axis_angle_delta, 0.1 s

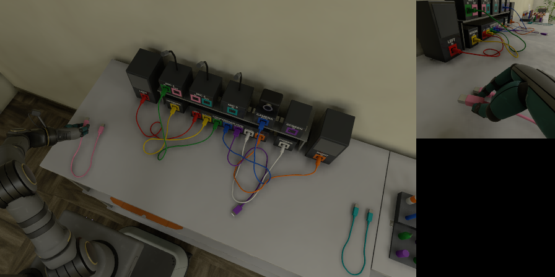R 456 268 40, 70 10 -71, 15 -99 0, 3, tips 13 28 104, 15 49 106, 5 38 54. Base. Camera 165 -349 1000, 39 17 -91, 37 -93 -1

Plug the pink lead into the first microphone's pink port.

position: 0.0 0.0 3.1; rotation: -0.91 0.04 -0.42 0.1; gripper: 0.0; thumb: 0.2 1.5 -0.6; index: 0.1 -1.4 -0.6; middle: 0.0 0.0 -0.1
base: 0.0 0.0 0.0
